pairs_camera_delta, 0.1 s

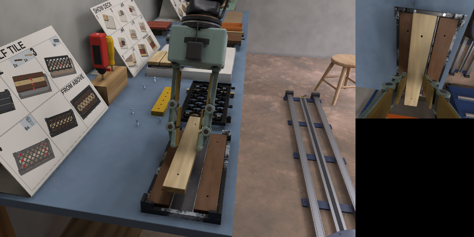R 23 43 716, -11 99 9, 97 13 -18, 44. Camera 452, -1 -87 -50

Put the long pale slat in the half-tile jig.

position x=+10 y=+14 z=+5 rotation rx=-0.4 ry=+0.1 rz=-1.3 grip=-9
